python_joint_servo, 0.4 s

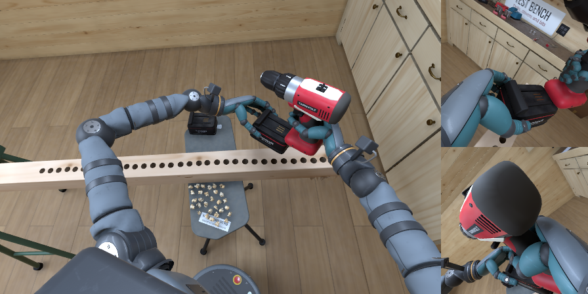R joints 110 12 -126 74 -117 -24 -45, 536 165 1199, -29 94 -19, 96 29 0, 0, tips 14 41 119, 17 55 122, 5 46 121, -11 51 120, -27 64 109. L joints -65 108 51 89 162 -29 -3, 528 241 1100, 9 -85 -52, -99 -12 4, 69, tips 18 -8 125, 21 -93 126, 4 -92 125, -13 -92 121, -29 -90 109. Torso joints 789. Camera 198 -4 1706, 27 41 -87, 72 -69 -10
right.servo_j([1.924, 0.210, -2.197, 1.291, -2.041, -0.413, -0.790])
right.gripper.move(0.000)
right.move_thumb(0.014, 0.041, 0.119)
right.move_index(0.017, 0.055, 0.122)
right.move_middle(0.005, 0.046, 0.121)
right.move_ring(-0.011, 0.051, 0.120)
right.move_little(-0.027, 0.064, 0.109)
left.servo_j([-1.134, 1.879, 0.888, 1.562, 2.820, -0.503, -0.047])
left.gripper.move(0.069)
left.move_thumb(0.018, -0.008, 0.125)
left.move_index(0.021, -0.093, 0.126)
left.move_middle(0.004, -0.092, 0.125)
left.move_ring(-0.013, -0.092, 0.121)
left.move_little(-0.029, -0.090, 0.109)
torso.move(0.789)

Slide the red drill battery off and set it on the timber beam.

right.servo_j([1.939, 0.211, -2.202, 1.298, -2.044, -0.408, -0.786])
right.move_thumb(0.020, 0.069, 0.103)
right.move_index(0.020, 0.039, 0.116)
right.move_middle(0.005, 0.043, 0.119)
right.move_ring(-0.011, 0.049, 0.120)
right.move_little(-0.027, 0.063, 0.108)
left.servo_j([-1.144, 1.844, 0.899, 1.532, 2.826, -0.549, -0.075])
left.gripper.move(0.054)
left.move_thumb(0.022, -0.058, 0.110)
left.move_index(0.021, -0.068, 0.125)
left.move_middle(0.004, -0.077, 0.124)
left.move_ring(-0.012, -0.085, 0.122)
left.move_little(-0.027, -0.088, 0.110)
